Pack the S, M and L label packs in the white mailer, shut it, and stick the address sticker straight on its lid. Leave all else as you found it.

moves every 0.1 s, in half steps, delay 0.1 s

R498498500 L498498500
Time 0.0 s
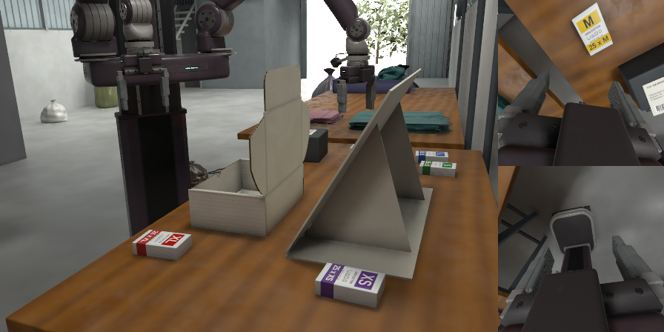C515 R430538535500600501410500457094e411417556 L577554587500600500410500456094e533444603

L496502492498488498500
L496508480494468494500
R496500502 L496512470492456490500
L496512466492452490484
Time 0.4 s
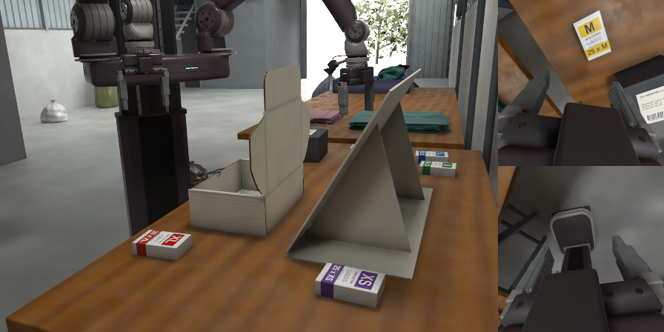C515 R431538535500600501410500457094e411417556 L577555584502600498418501443094e533445603

L496512466490452490500
L496514468490452490500
L498514468490452490500
L496514470492452492500
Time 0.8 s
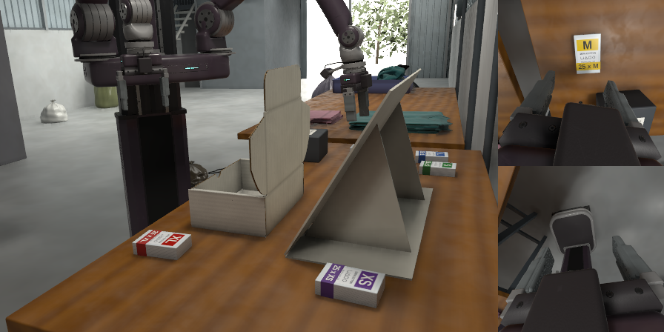C515 R430538535500600501410500457094e411417556 L576559577511599494443501418078e532446599

L496508478494464494500
L498502490496484496500
hold
hold
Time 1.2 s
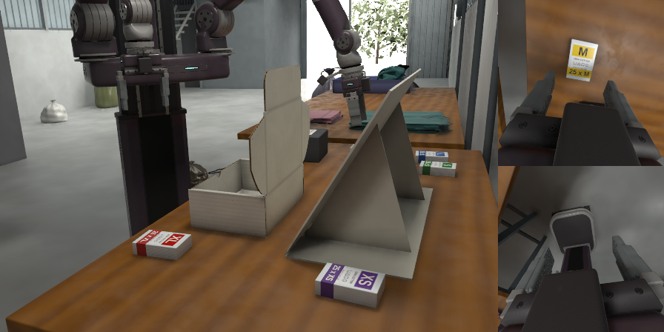C515 R430538535500600501410500457094e411417556 L576561573516599493461500408078e531447596

hold
hold
L496496500
L496494502
L496494502
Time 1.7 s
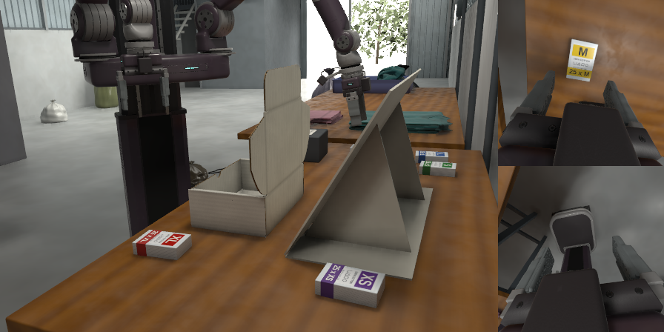C515 R430538535500600501410500457094e411417556 L576561573516598493461500408078e531447596

hold
hold
L498504500
L504536498
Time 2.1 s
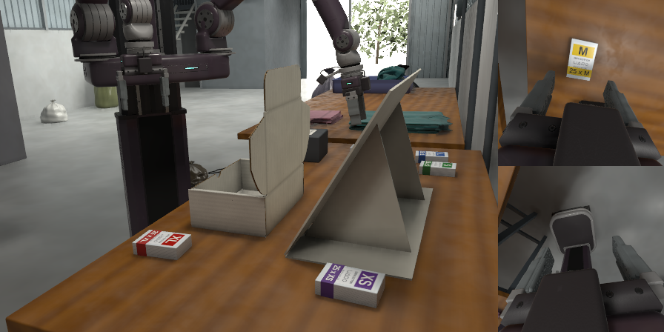C515 R430538535500600501410500457094e411417556 L576560573516598493461500408078e530447596

L512570496
L514578496500502500500
L512568496
L508556496
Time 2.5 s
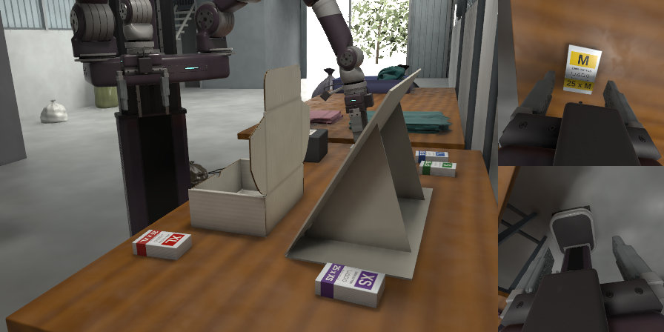C515 R430538535500600501410500457094e411417556 L579574572515599493460500408078e534457594

L504546498
L500526500
hold
L498498500
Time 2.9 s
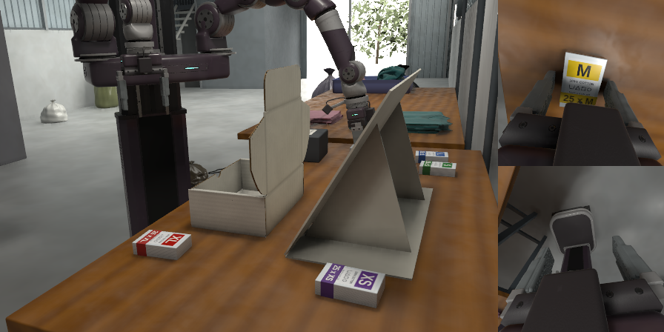C515 R430538535500600501410500457094e411417556 L580582571515599493460500408078e537467593

L498496500500500498467
hold
hold
hold
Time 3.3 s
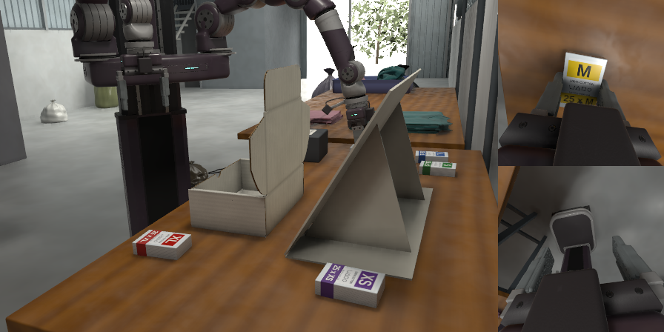C515 R430538535500600501410500457094e411417556 L580582571516598493460500408053e536467593

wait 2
R544512501496498496500 L492450502
R592526501490496494492 L480404502500504500500
R612532501488494494500 L458392492500516502500
R612532501490492492486 L432410483502530504500
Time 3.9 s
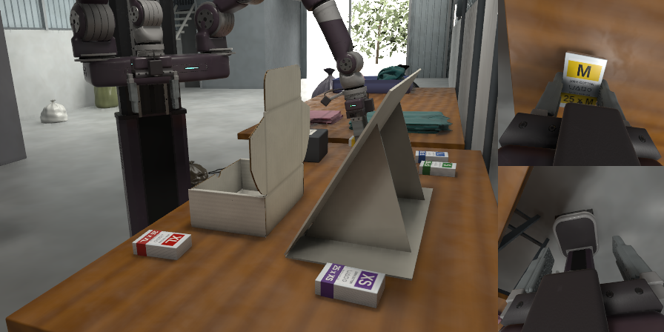C515 R440541535501600497410500456092e417420556 L578573571517598493459500409053e534458594

R612532501490492492500 L412430473502542504500
R612532503488494492500 L400444467502550506500
R612530503488494490500 L396452465502552506500
R606528503490494490500 L402456467502550504500
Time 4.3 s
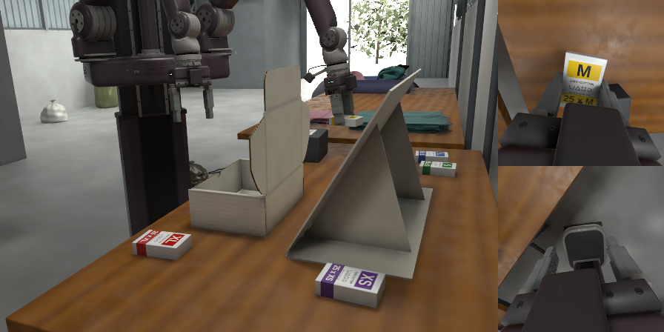C515 R463548535504599490412499452078e432430558 L562557566513599490436500424053e523441593

R566516501494496494500 L436472481502532504500
R524504502 L474488492
hold
hold
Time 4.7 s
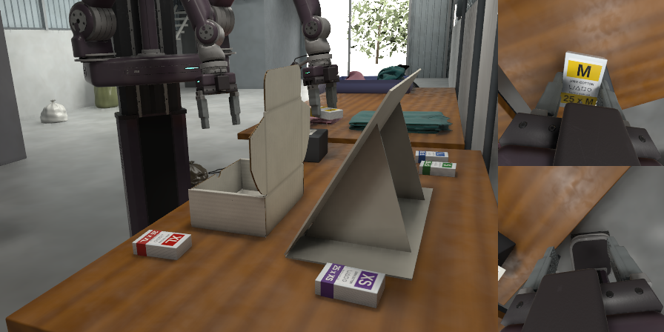C515 R478552536508599485414499449078e440436560 L549551562508599489420500441053e516434591

hold
hold
R496498500
R494498500
hold
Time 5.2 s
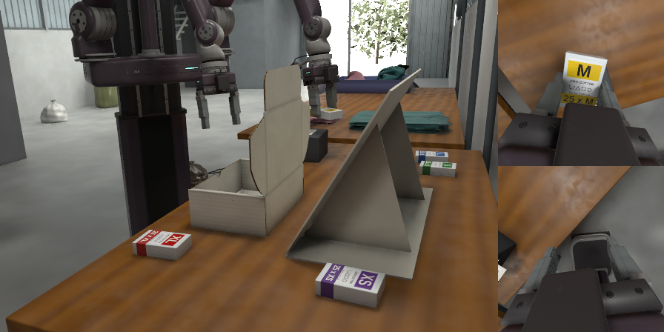C515 R478552536509599485414500449078e439436560 L549552561508599489420499441053e516434591

hold
hold
B502500503
B508498511
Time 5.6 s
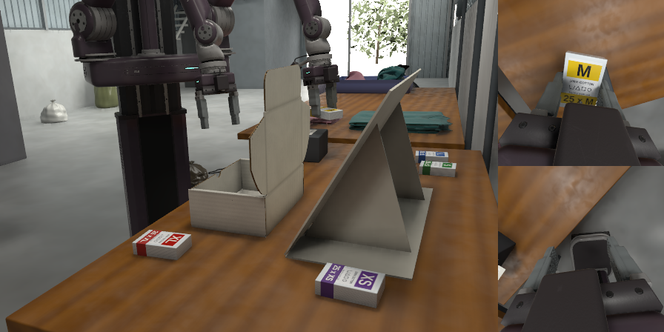C515 R478552536509599485414500449078e439436560 L549552562508599489420499441053e516434591

B518496523
B527494536
B536493547
B544493556
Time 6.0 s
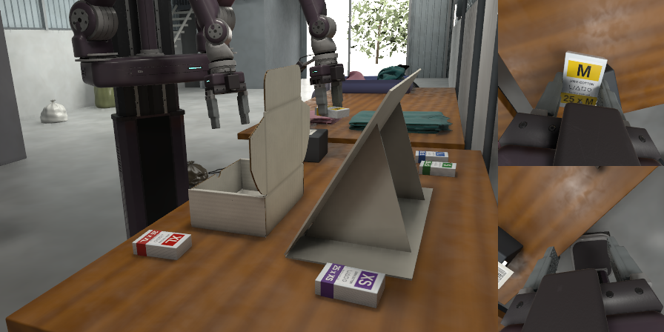C515 R486552532510598486418500442078e445436554 L555551564509599489424499434053e519434590

B550492565
B554491572
B558491577
B560491578
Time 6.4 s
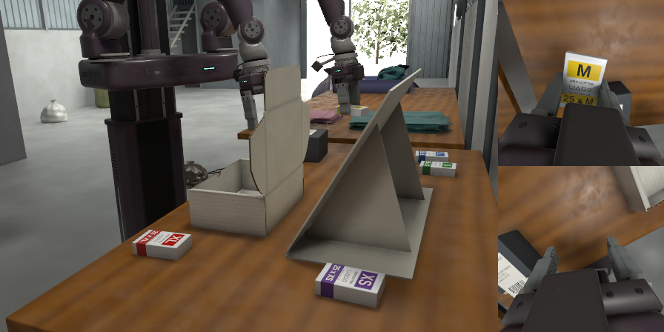C515 R510552526512599488431500427078e463436540 L571552570510599491439499421053e530435589

B561490579
B560490577
B557491574
B552492568
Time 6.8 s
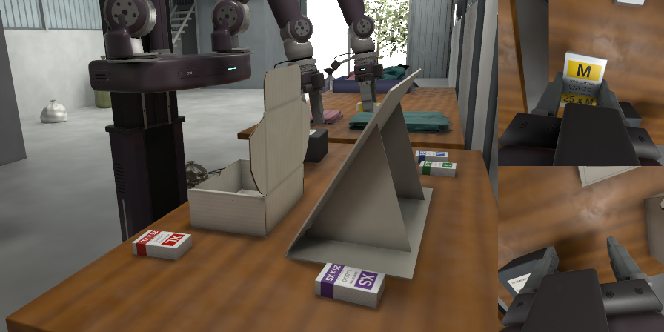C515 R538552524515599491450500414078e489436528 L588552581512599494459499409053e543434591

B546492561
B539493551
B530495540
B521496528
